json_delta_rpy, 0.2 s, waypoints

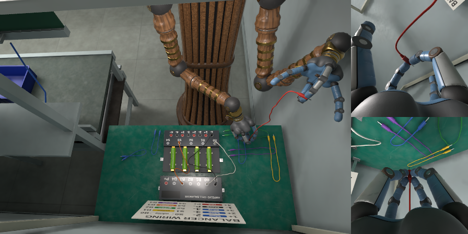R 541 230 186, 45 42 -79, -12 90 41, 15, tips 0 -17 179, 17 0 180, 0 18 179, -15 0 180. L 572 298 767, 82 -57 0, -5 -7 -100, 4, tips 0 13 161, 116 0 177, 1 -11 161, -116 0 176. Base. Camera 934 -63 1466, -39 -11 -92, -4 99 -10

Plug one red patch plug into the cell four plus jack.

{"right": {"position": {"x": 0.5, "y": -0.8, "z": -0.6}, "grip": 0.00, "thumb": {"thumb_x": 0.0, "thumb_y": 6.2, "thumb_z": -2.7}, "index": {"index_x": -10.5, "index_y": 0.1, "index_z": -5.1}, "middle": {"middle_x": 0.0, "middle_y": -10.2, "middle_z": -4.6}, "ring": {"ring_x": 10.7, "ring_y": 0.0, "ring_z": -5.1}}, "left": {"position": {"x": -0.5, "y": -0.3, "z": -0.2}, "rotation": {"roll": -0.1, "pitch": 0.4, "yaw": -0.2}, "grip": 0.00, "thumb": {"thumb_x": 0.0, "thumb_y": -10.8, "thumb_z": -8.3}, "index": {"index_x": -0.3, "index_y": 0.0, "index_z": 0.1}, "middle": {"middle_x": -1.5, "middle_y": 15.9, "middle_z": -13.1}, "ring": {"ring_x": 0.3, "ring_y": 0.0, "ring_z": 0.1}}, "base": {"forward": 0.1, "left": -0.3, "turn_left": 0.0}}
